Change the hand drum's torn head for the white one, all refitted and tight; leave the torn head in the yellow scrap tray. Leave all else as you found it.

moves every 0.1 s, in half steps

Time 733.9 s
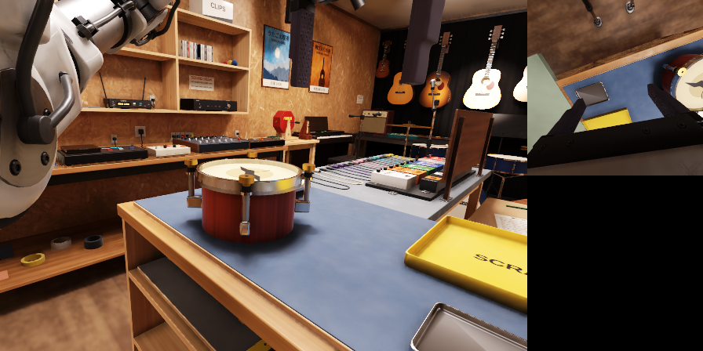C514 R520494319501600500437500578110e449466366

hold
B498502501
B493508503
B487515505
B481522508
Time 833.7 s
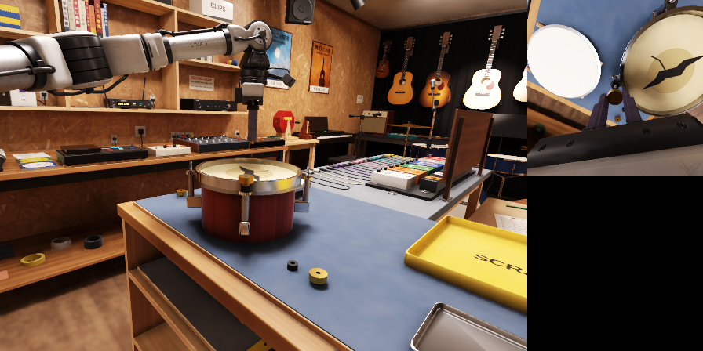C514 R494522427500600500501500400026e419485382

hold
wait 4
R470502500500520500500
R439504498500542500500e431502516
R411506500500560500500e402504516
R397506500500572500500e390508511
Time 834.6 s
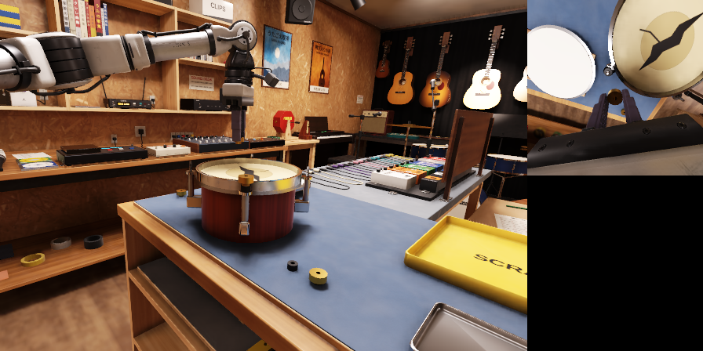C514 R483522427500600501474501404026e406485384

R390508499500578500500e391510506
R390510499499580501500e392494493
R391518501499584501500e398496488
R395528499499586501500e405514486
R411550500500588500500e414534487
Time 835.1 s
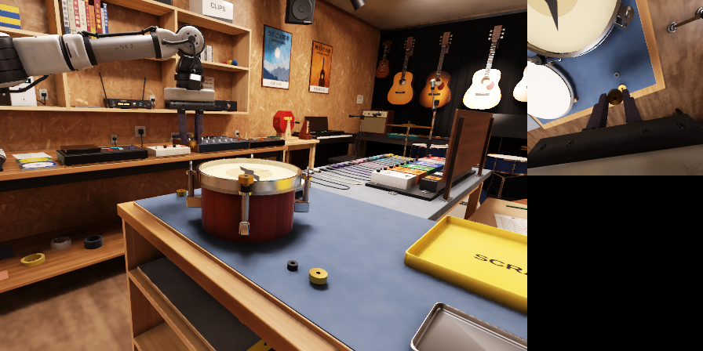C514 R453527427500600500414501449026e377487382

R426570500500590500500e432546489
R448588501499588501500e447556490
R465600500501584501500e461558492
R476600500501576501500e471556493
R482590499500564500500e480550495
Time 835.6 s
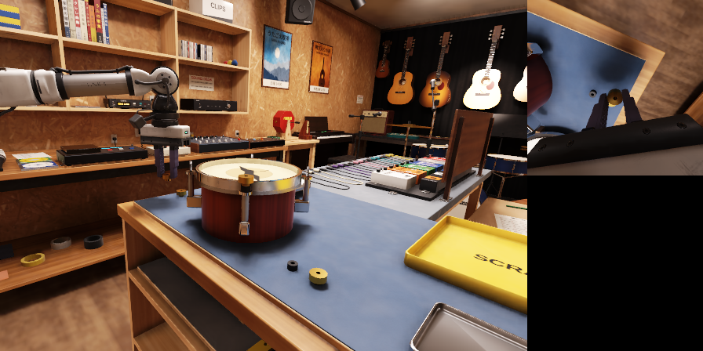C514 R440550426500600500403500526026e363502380

R489568501500542500500e488536495
R494546500500518500500e494520497
R499522501
R500506500500502500500
R500502500
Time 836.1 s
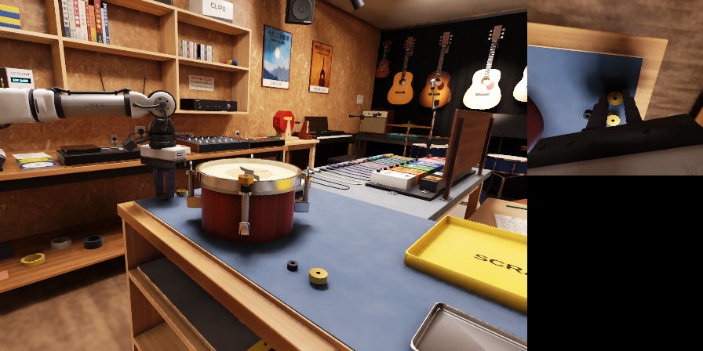C514 R438561426500600500410500544026e362507379

hold
R500502500500498500512
hold
hold
hold
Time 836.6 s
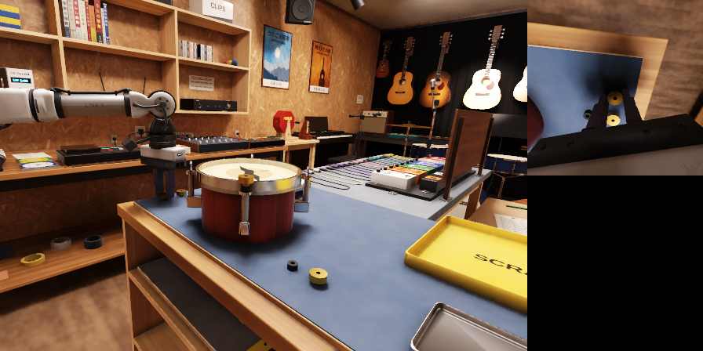C514 R438561426500600500410500544031e362507379

hold
hold
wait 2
R500488500
R500474500
R503460500500498500500
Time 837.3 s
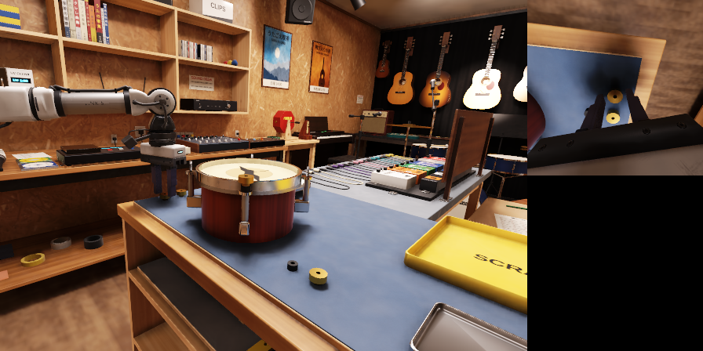C514 R438559426500600500410500544038e362506379

R507446501500494500497
R513428501500490500500
R520412499500486500500e522452506
R530406500500484500500e531442507
R541410500500482500500e541446508
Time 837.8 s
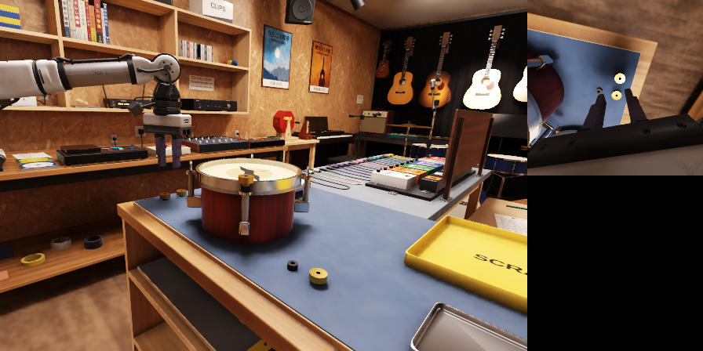C514 R442541427500600500407500536035e367495381

R561426499500480500500
R579446499500480500500
R593470501500480500500
R599488501500482500497
R600500500500484500500e595490508
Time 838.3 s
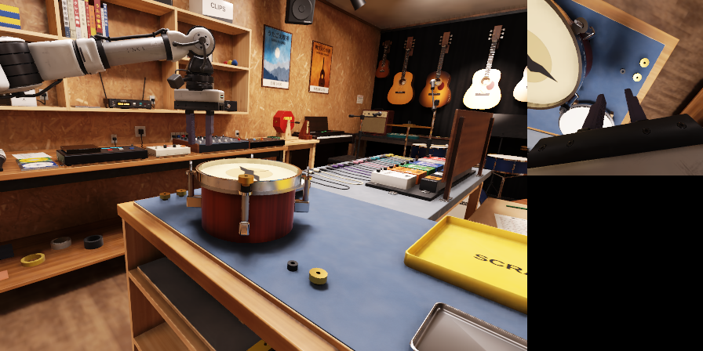C514 R464526427500600499401500517035e388488384

R600504500500484500497e598490503
R600504500501484499500
R596504501501484499500
R579504499501486499500
R559502500501490499500
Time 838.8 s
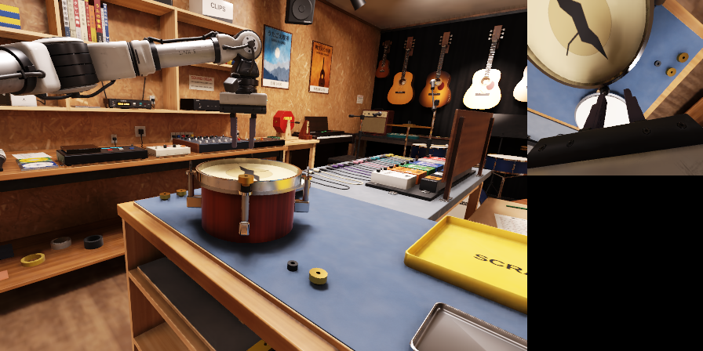C514 R490527427500600499400500502032e413487383

R531500501
R510500501
hold
hold
hold
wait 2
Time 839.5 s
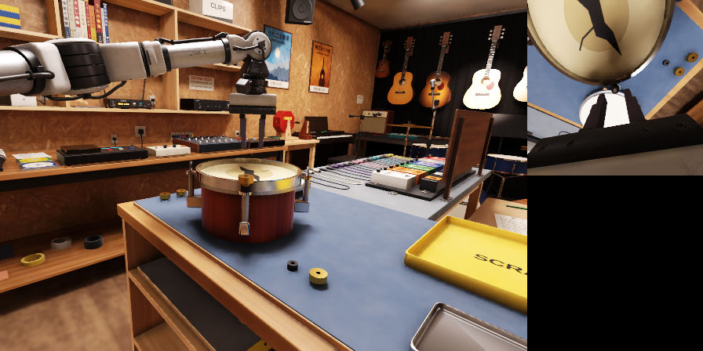C514 R494527427501600500400501500032e418487382

R500518500
R500536500
R500540500e493512505
R500532500500500500469
R500518500
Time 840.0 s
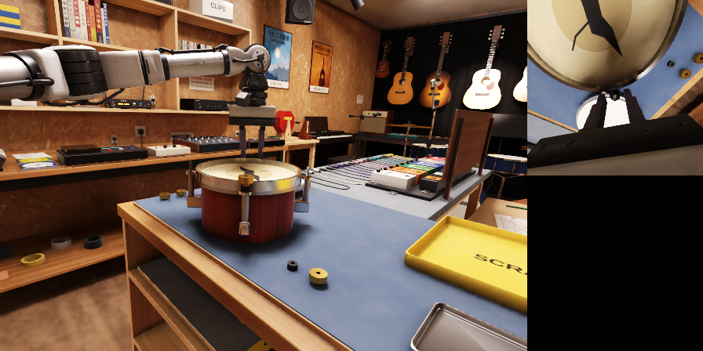C514 R494534427501600500400501500032e416490383

R500508500
hold
hold
hold
hold
hold
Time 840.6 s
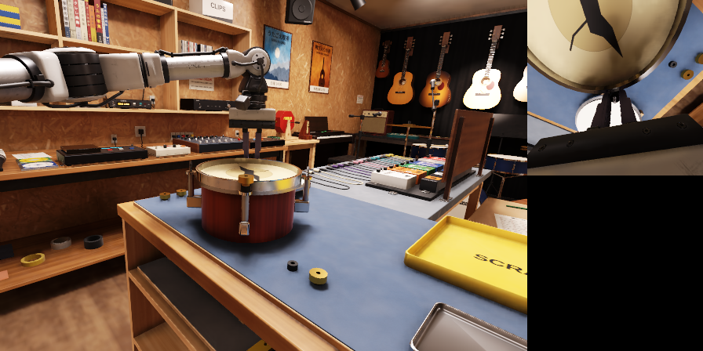C514 R494535427501600500400501500016e416491383

R500488500
R500476500
R500466500
R500464500
R500466500
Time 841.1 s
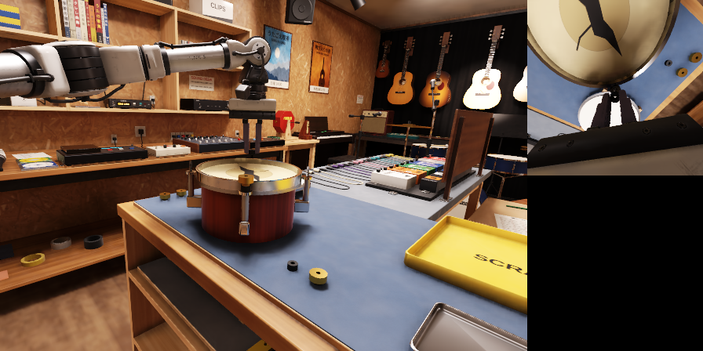C514 R494529427501600500400501500016e417488383

R500470500
R500482500
hold
hold
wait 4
B497497500
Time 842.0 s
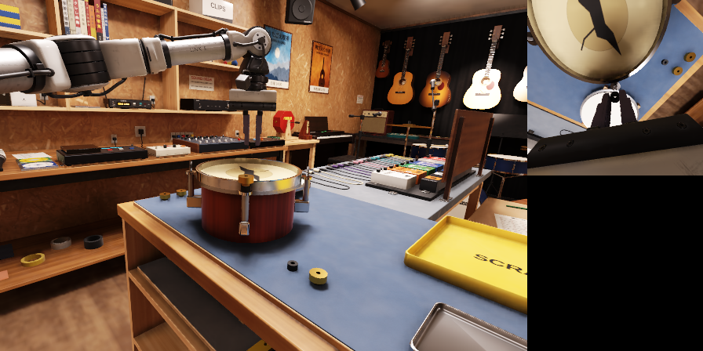C514 R494525427501600500400501500016e418486382

B487490501
B474480502
B464473502
B461471502
B465474502
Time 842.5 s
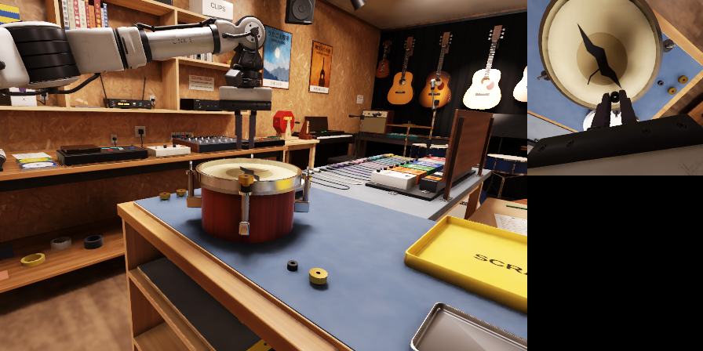C514 R490525407501600500400501499016e415486365

B476481502
B489491501
hold
hold
hold
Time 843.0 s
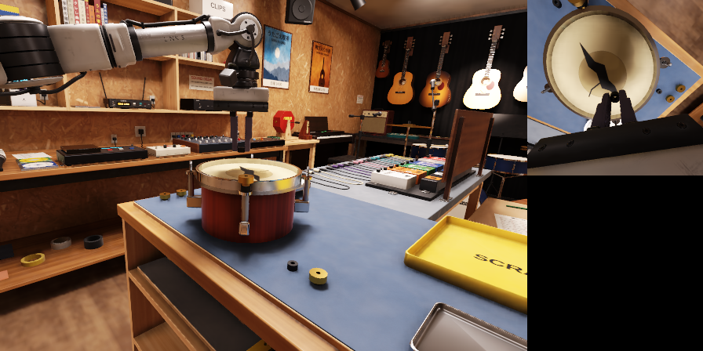C514 R489525403501600500400501499016e413486357

hold
hold
hold
R479500508500524500500
R454500518500548500500
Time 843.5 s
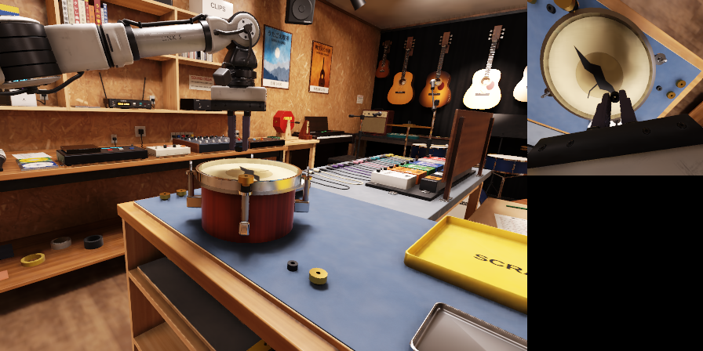C514 R486525404501600500401501511016e412486357

R430500526500568500500
R422502529501582501500e435502509
R418502531501588501500e437500507
R418502531501590501500e435504503
R422510529500590500500e441510503
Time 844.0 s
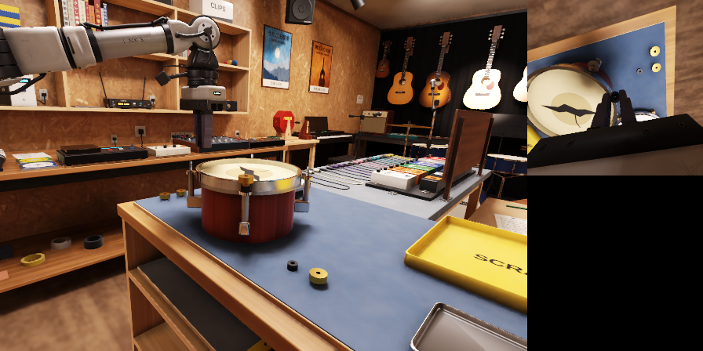C514 R465525411501600500437500578016e395488360

R430520526501590501500e451514504
R442534522501590501500e453520501
R450544519501590501500e460524502
R461558516501590501500e465532500
R471570511500592500500e472538501
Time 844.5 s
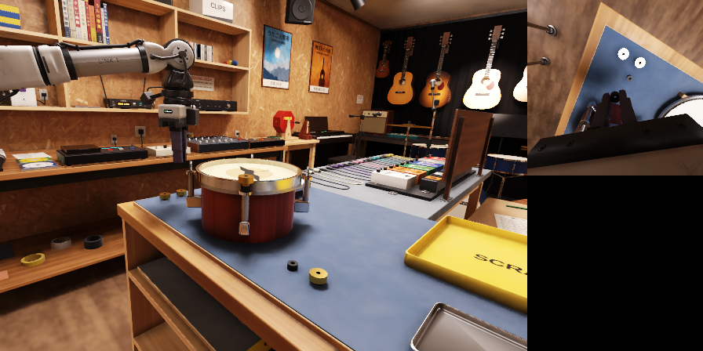C514 R451537417500600500517500599016e383494360

R479580508500592500500e479542502
R483584506500588500500e483542501
R487582505500582500500e483542498
R490576505503574500500e487538499
R494560503503548500500
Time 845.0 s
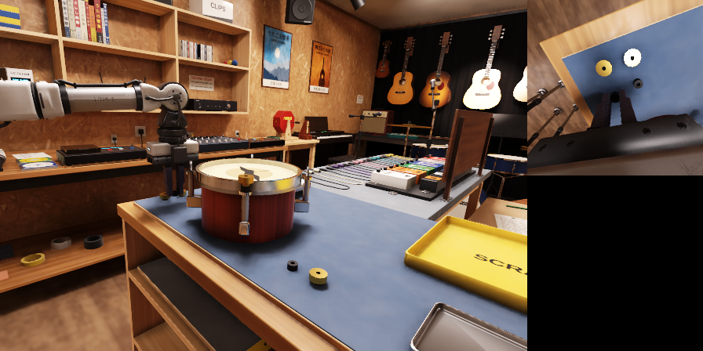C514 R447559418500600500580500560016e378505360

R496544502500522500500
R500520500500508500500
R500508500
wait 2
R500500500500500500511
hold
